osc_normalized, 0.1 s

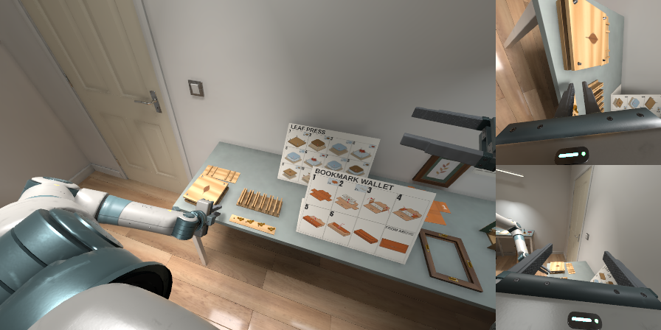R 659 -60 574, 11 99 -10, 99 -11 0, 128. L 478 428 67, 71 14 -69, 67 17 72, 20. Base. Camera 124 46 833, 60 39 -70, 54 -84 0

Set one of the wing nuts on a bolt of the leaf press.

[0.000, 0.000, 0.000, 0.000, 0.000, 0.000, -1.00, 0.028, -0.051, 0.003, -0.026, 0.116, -0.001, 0.68, 0.000, 0.000, 0.000]
